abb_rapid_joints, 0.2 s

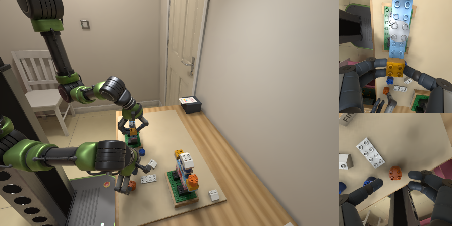R joints 19 -17 119 40 -93 104, 368 -247 50, 0 0 -100, -48 -88 0, 48, tips 0 -33 129, 12 32 131, -12 32 131. L joints -46 -1 115 -27 -88 -136, 388 -35 116, -5 -1 -100, 100 6 -5, 25, tips 0 21 128, 12 -21 130, -12 -21 130. Torso joints 630. Base. Camera 409 -617 601, 21 81 -55, 97 -22 5
T_ROB_R: MoveAbsJ [19.3,-17.2,118.6,39.6,-92.7,104.4], vmax, fine, tool0;
T_ROB_R: g_MoveTo 47.6;
T_ROB_R: Set_thumb [0.0,-32.7,129.2];
T_ROB_R: Set_index [11.5,31.9,130.8];
T_ROB_R: Set_middle [-11.5,32.1,130.5];
T_ROB_L: MoveAbsJ [-46.1,-1.1,115.5,-27.1,-88.1,-136.1], vmax, fine, tool0;
T_ROB_L: g_MoveTo 25.0;
T_ROB_L: Set_thumb [0.0,20.7,127.8];
T_ROB_L: Set_index [11.5,-21.4,129.7];
T_ROB_L: Set_middle [-11.5,-21.4,130.0];
Set_torso [630.4];
Set_base [0.0,0.0,0.0];

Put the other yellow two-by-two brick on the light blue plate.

T_ROB_R: g_MoveTo 48.0;
T_ROB_R: Set_thumb [0.0,-32.8,129.2];
T_ROB_R: Set_index [11.5,32.5,130.3];
T_ROB_R: Set_middle [-11.5,32.1,130.0];
T_ROB_L: MoveAbsJ [-46.0,-1.5,115.0,-26.9,-87.3,-135.7], vmax, fine, tool0;
T_ROB_L: g_MoveTo 10.3;
T_ROB_L: Set_thumb [0.0,1.9,117.2];
T_ROB_L: Set_index [11.5,-4.6,121.4];
T_ROB_L: Set_middle [-11.5,-3.9,121.1];
Set_base [0.2,0.1,0.0];
